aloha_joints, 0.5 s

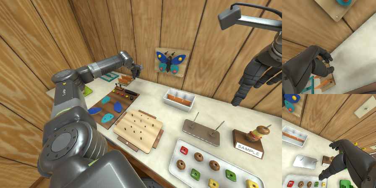R joints 126 14 -81 98 -95 98 -96, 435 31 292, 0 0 -100, 100 0 0, 96, tips 15 -12 123, 21 106 124, 4 106 125, -13 107 122, -28 104 102. L joints 101 84 -93 90 64 -61 24, 496 594 88, -2 21 -98, -96 -27 -4, 17, tips 15 -31 125, 23 -63 126, 7 -63 125, -10 -40 66, -21 -39 60. Torso joints 241. Base. Head 47 38. Camera 95 67 477, 48 58 -66, 73 -68 -6
[1.771, 1.462, -1.629, 1.563, 1.121, -1.059, 0.422, 0.18, 0.015, -0.031, 0.125, 0.023, -0.063, 0.126, 0.007, -0.063, 0.125, -0.010, -0.040, 0.066, -0.021, -0.039, 0.060, 2.193, 0.242, -1.422, 1.717, -1.660, 1.706, -1.681, 1.00, 0.015, -0.012, 0.123, 0.021, 0.106, 0.124, 0.004, 0.106, 0.125, -0.013, 0.107, 0.122, -0.028, 0.104, 0.102, 0.241, 0.000, 0.000, 0.000, 0.821, 0.655]

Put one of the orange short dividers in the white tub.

[1.727, 1.434, -1.569, 1.128, 1.350, -0.981, -0.030, 0.18, 0.015, -0.031, 0.125, 0.023, -0.063, 0.126, 0.007, -0.063, 0.125, -0.010, -0.040, 0.066, -0.021, -0.039, 0.060, 2.193, 0.243, -1.422, 1.717, -1.659, 1.706, -1.682, 1.00, 0.015, -0.012, 0.123, 0.021, 0.106, 0.124, 0.004, 0.106, 0.125, -0.013, 0.107, 0.122, -0.028, 0.104, 0.102, 0.241, 0.000, 0.000, 0.000, 0.821, 0.655]
